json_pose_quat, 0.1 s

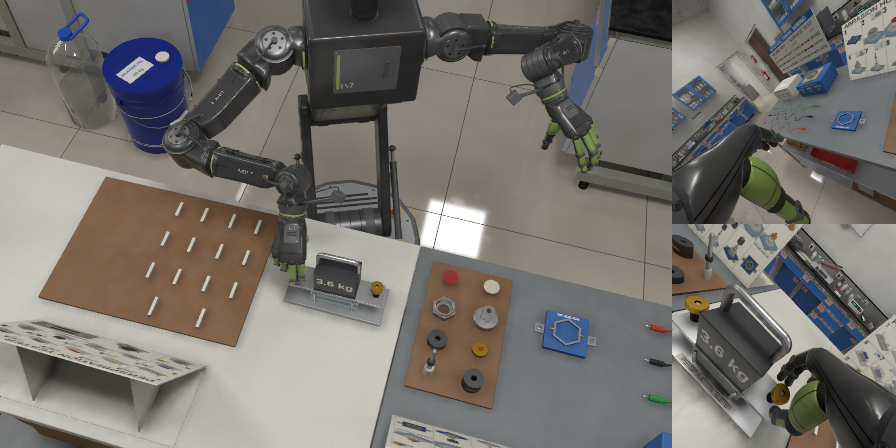R 521 -215 99, 0 0 -100, 98 -17 0, 36, tips 15 22 124, 24 72 125, 6 72 125, -10 40 66, -22 39 60. L 400 421 270, 22 13 -97, -83 -49 -26, 96, tips 15 12 123, 21 -106 124, 4 -106 125, -13 -107 122, -28 -104 102. Base. Camera 1348 -259 1510, -55 9 -83, 13 99 2
{"right": {"position": [0.521, -0.215, 0.099], "rotation": [0.001, 0.766, 0.642, -0.003], "gripper": 0.036, "thumb": [0.015, 0.022, 0.124], "index": [0.024, 0.072, 0.125], "middle": [0.006, 0.072, 0.125], "ring": [-0.010, 0.040, 0.066], "little": [-0.022, 0.039, 0.060]}, "left": {"position": [0.400, 0.421, 0.270], "rotation": [0.112, -0.861, 0.491, -0.064], "gripper": 0.096, "thumb": [0.015, 0.012, 0.123], "index": [0.021, -0.106, 0.124], "middle": [0.004, -0.106, 0.125], "ring": [-0.013, -0.107, 0.122], "little": [-0.028, -0.104, 0.102]}, "base": [0.000, 0.000, 0.000]}

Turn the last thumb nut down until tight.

{"right": {"position": [0.520, -0.215, 0.099], "rotation": [0.001, 0.720, 0.694, -0.001], "thumb": [0.015, 0.021, 0.125], "index": [0.024, 0.073, 0.125], "ring": [-0.010, 0.040, 0.065], "little": [-0.022, 0.040, 0.059]}}
